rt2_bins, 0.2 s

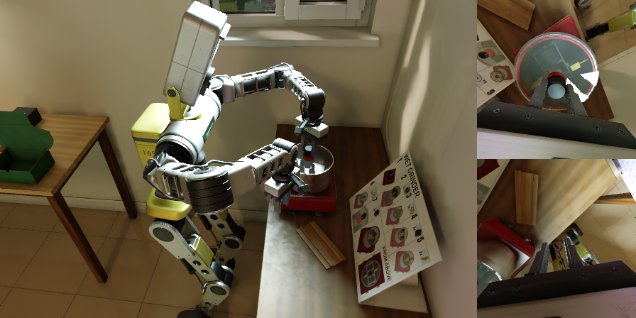R 368 -141 222, 0 0 -100, -46 -89 0, 30. L 426 139 220, 0 0 -100, -79 61 0, 35. Base. Camera 448 -844 1012, -21 73 -65, 97 23 -6

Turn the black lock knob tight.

0 128 128 128 128 128 128 185 128 128 128 128 128 42 255 128 128 128
